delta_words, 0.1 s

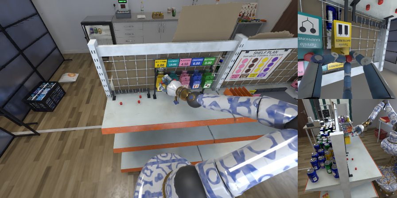R 87 467 571, -49 28 83, -83 -45 -34, 10, tips 0 -13 133, 14 6 152, -9 6 131. Base. Camera 682, 0 73 68, 100 0 0

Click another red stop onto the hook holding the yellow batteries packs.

R right 1 down 4 away 2 tipnear 5 ccw 4 close 10t500500499i495497498m501500500 B500500500
